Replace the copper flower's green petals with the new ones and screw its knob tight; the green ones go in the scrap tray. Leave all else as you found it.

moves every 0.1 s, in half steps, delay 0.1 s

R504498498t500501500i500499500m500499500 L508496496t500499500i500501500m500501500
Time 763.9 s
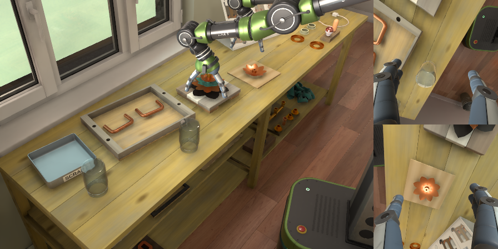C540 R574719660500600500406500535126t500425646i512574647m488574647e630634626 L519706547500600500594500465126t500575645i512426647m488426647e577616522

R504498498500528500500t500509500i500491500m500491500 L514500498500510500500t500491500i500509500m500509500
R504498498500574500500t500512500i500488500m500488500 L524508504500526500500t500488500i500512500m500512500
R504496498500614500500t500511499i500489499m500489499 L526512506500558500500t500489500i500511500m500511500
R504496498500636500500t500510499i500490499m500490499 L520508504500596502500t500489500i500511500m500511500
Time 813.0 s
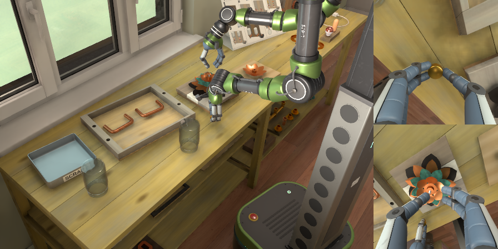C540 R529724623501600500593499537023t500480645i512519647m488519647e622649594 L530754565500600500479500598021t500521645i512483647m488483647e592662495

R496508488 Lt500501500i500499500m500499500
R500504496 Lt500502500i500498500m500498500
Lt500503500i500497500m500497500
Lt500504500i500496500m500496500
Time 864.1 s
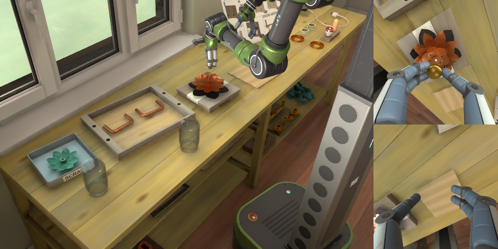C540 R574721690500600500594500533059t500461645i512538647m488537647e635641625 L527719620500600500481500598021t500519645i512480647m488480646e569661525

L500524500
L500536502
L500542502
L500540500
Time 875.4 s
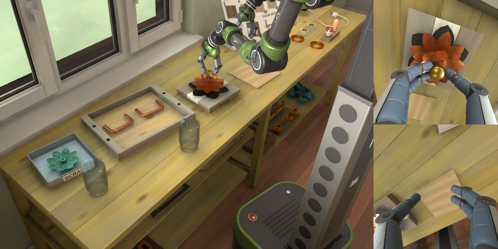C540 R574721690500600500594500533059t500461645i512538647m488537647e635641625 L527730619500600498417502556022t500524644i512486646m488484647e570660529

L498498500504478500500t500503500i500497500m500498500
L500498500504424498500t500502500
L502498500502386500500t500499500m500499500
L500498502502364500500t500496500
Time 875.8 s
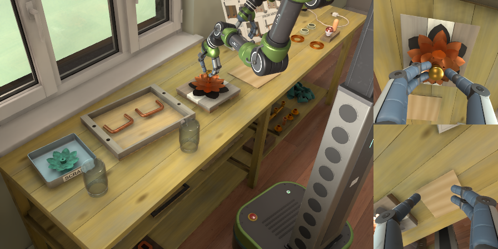C540 R574721690500600500594500533059t500461645i512538647m488537647e635641625 L527730619500600499427501569027t500526645i512483647m488481647e570660528

L500496504500354502500
L498496502500350504500t500499501i500495500m500495500
L498496502500348504500
L498496500500348504500
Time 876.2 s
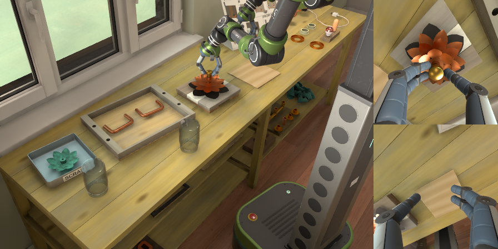C540 R574721690500600500594500533059t500461645i512538647m488537647e635641625 L527730620502600500400502493027t500524645i512481647m488479647e569657540

L500496498498348502500i500498500
L500496496498350500500
L498496496498350500500i500499500
L498494496498350500500
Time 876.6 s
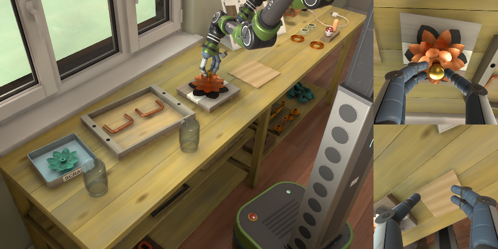C540 R574721690500600500594500533059t500461645i512538647m488537647e635641625 L527731620501600501438501421031t500524646i512477647m488476647e563648555

L500494496498348500500
L500494496498348500500
L500496496498348498500t500500499
L500496494498350498500
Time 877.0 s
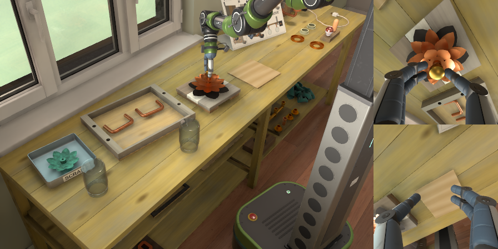C540 R574721690500600500594500533059t500461645i512538647m488537647e635642624 L527730621500600501517501401032t500525646i512476647m488476647e555640563

L500496494498350498500t500499499
L502496494500350498500
L502496496500348498500
L502498496500348498500
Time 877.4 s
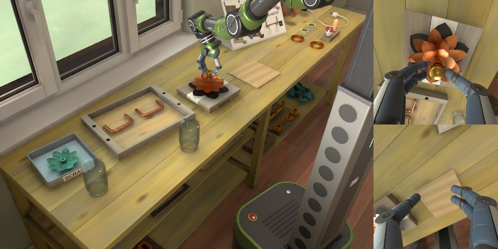C540 R574721690500600500594500533059t500461645i512538647m488537647e635642624 L527730620499600500584501446032t500525645i512476647m488476647e551642558

L504496496500348498500
L504498496502348498500t500498500
L504498496502348498500
L504498496502348498500
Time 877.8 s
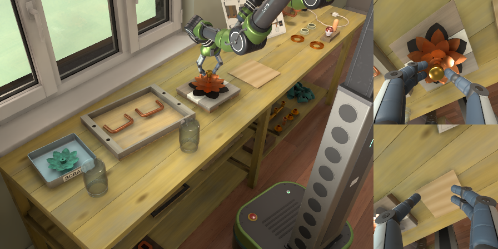C540 R574721690500600500594500533059t500461645i512538647m488537647e635642625 L527730620499600499597501526032t500525645i512476647m488475647e555652545

L504496496502350498500
L504496496502352500500
L502496498504354500500t500501501i500502500m500503500
L502496500504372500500i500505500m500506500
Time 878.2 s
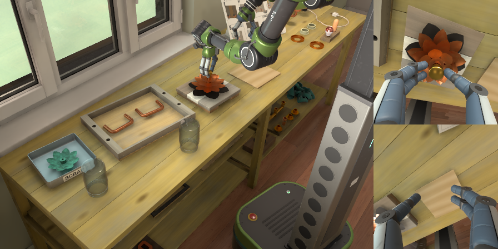C540 R574721690500600500594500533059t500461645i512538647m488537647e635641625 L527730620500600498546502589031t500524645i512476647m488475647e563658532

L502496502504400500500i500505500m500506499
L502498502504434502500i500506500m500506500
Li500506500m500506500
L502498500i500506500m500502500
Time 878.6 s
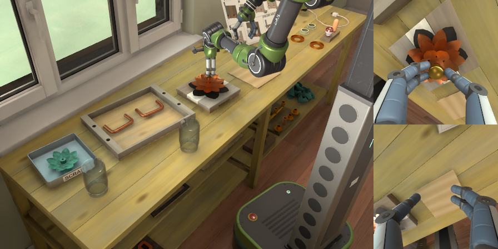C540 R574721690500600500594500533059t500461645i512538647m488537647e635641625 L527730620500600499487501599027t500525646i512481647m488481647e568661527

Lt500498499i500501499m500502499
Lt500495498i500503498m500505498
Lt500493498i500504498m500506498
Lt500495499
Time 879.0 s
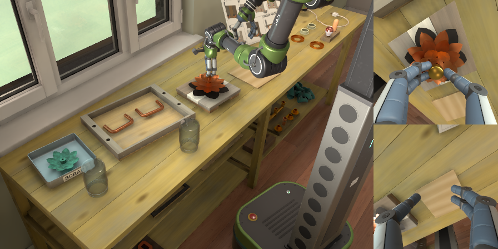C540 R574721690500600500594500533059t500461645i512538647m488537647e635641625 L527730620500600500480500598023t500523645i512483647m488482647e569661526

L502498500500520498500
L502498500500548498500
L500498500500584500500i500505498
L500498500500616500500
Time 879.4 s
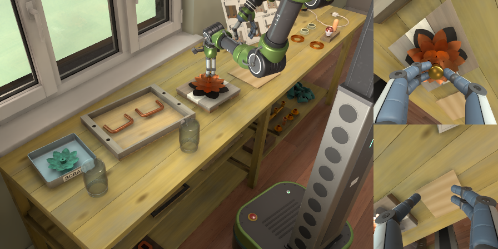C540 R574721690500600500594500533059t500461645i512538647m488537647e635641625 L527730620500600499494501600022t500522645i512483647m488483647e568661527

L500498500502636500500t500497499
L502498502502646498500t500498500i500503500m500503499
L502498502502650498500
L502498502502652498500t500497499i500503499
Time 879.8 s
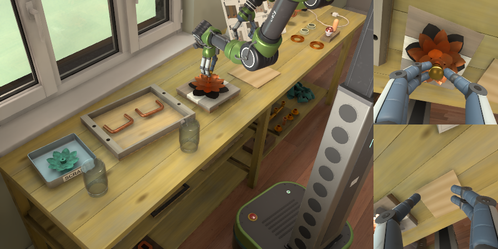C540 R574721690500600500594500533059t500461645i512538647m488537647e635641625 L527730620499600499562502578023t500523645i512484647m488483647e562658533

L502498500502652496500t500496499m500504499
L502498500500652496500
L502498500500652498500t500495499i500504499
L502498500500652498500
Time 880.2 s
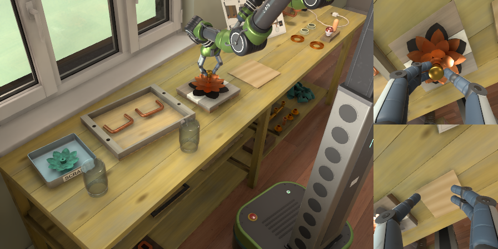C540 R574721690500600500594500533059t500461645i512538647m488537647e635641625 L527730620499600500599501517022t500523645i512484646m488483647e554651546

L502498500498652500500
L504498498498652500500i500503499
L504498498498652500500
L502498498498654500500
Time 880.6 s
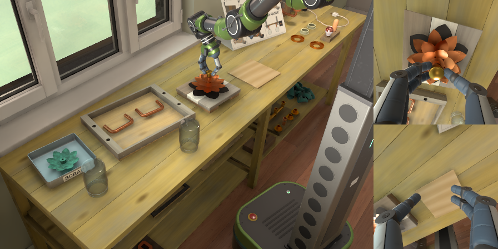C540 R574721690500600500594500533059t500461645i512538647m488537647e635641625 L527730621500600501572501431022t500523645i512485646m488484647e551642560

L502498498498654502500
L502498496500654502500
L502498496500654502500
L500498496500654504500
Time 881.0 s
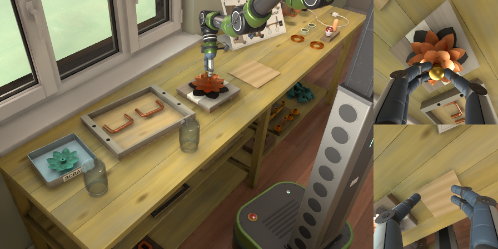C540 R574721690500600500594500533059t500461645i512538647m488537647e635642625 L527730620502600501497501400022t500523645i512485646m488484647e555640563

L500498498500654504500
L500498498500654504500
L500498498502654504500
L498498498502654504500
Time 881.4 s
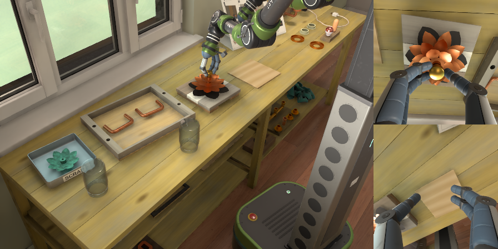C540 R574721690500600500594500533059t500461645i512538647m488537647e635642625 L528730620503600500424502435022t500523645i512485646m488484647e564649554

L498498498502654504500
L498498498504654504500
L498498498504652504500
L498498500506650504500i500502499
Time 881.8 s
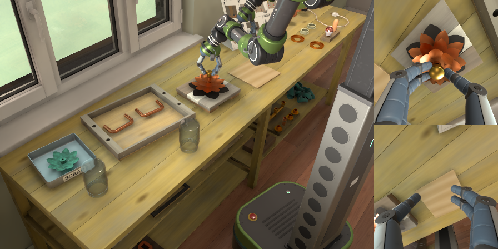C540 R574721690500600500594500533059t500461645i512538647m488537647e635641625 L528730620503600498401503513022t500523645i512485646m488484647e569657539

L498498500506630504500t500498500i500501500m500501500
L498498502506600504500t500501500i500499500m500499500
L498498502506548502500t500502500i500498500m500498500
L500498502504492502500t500503500i500497500m500497500
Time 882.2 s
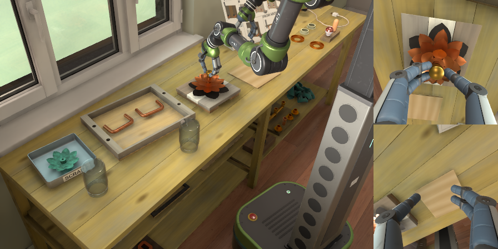C540 R574721690500600500594500533059t500461645i512538647m488537647e635641625 L527730620501600498430502572024t500524646i512484647m488483647e570660529

L500498500502436500500t500503500i500497500m500496500
L500498500500394500500t500501500
L500498500500368502500t500498500i500495500m500495500
L498496502500356504500t500498500
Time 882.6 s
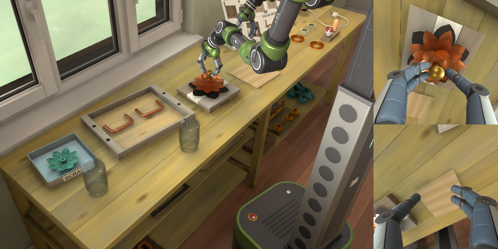C540 R574721690500600500594500533059t500461645i512538647m488537647e635641625 L528731620502600499411502545030t500527646i512480647m488479647e570660530

L498496502500350504500
L498496502500348504500
L498496500498348504500
L498494498498350502500
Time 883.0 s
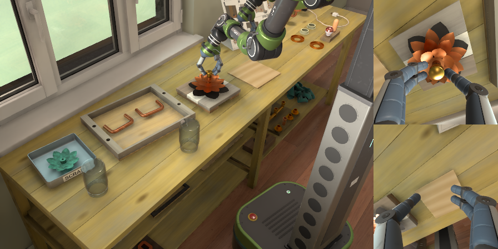C540 R574721690500600500594500533059t500461645i512538647m488537647e635641625 L527731620502600500406502466032t500525646i512477647m488476647e568655543

L498494496498350502500
L498494496498350500500
L498496496498348500500
L500496496496348500500
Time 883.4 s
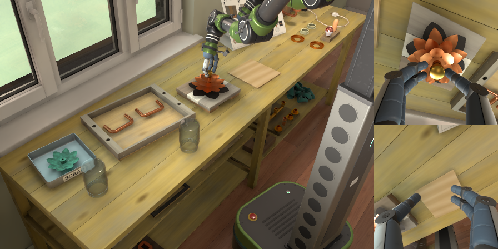C540 R574721690500600500594500533059t500461645i512538647m488537647e635642625 L527731621501600501452501412032t500525646i512477647m488476647e562646557

L500496494496348500500
L500494494498350498500t500499500
L500494494498350498500
L500496494498348498500t500498500
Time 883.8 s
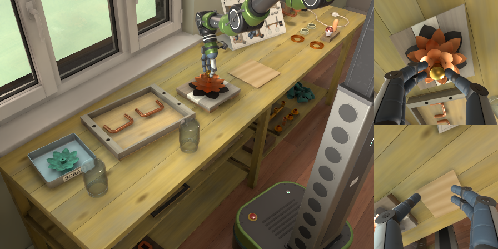C540 R574721690500600500594500533059t500461645i512538647m488537647e635642624 L527731621500600501543501410033t500526646i512477647m488476647e553639564

L500496494498348498500
L502496496500348498500t500498499
L502496496500348498500
L504496496500350498500
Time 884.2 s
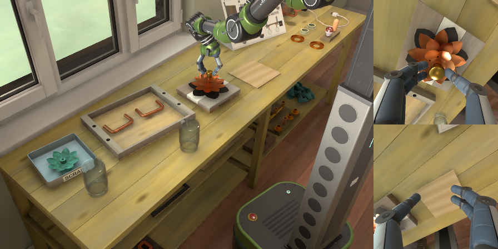C540 R574721690500600500594500533059t500461645i512538647m488537647e635642624 L527730621499600500596501471032t500525645i512477647m488476647e551644556

L504496496500350498500
L504498496502348498500
L504498496502348498500
L504498496502348498500t500501501
